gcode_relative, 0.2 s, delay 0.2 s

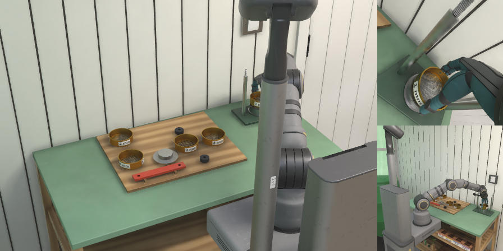R 632 -265 71, -1 -1 -100, 100 -3 -1, 75, tips 13 -8 104, 18 80 105, 3 80 105. Base. Camera -917 750 1096, 77 -36 -53, -43 -90 -1

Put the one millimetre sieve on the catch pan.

G91 G1 X-0.1 Y-0.6 Z-1.9 A0.0 B0.0 C0.0 S60.4
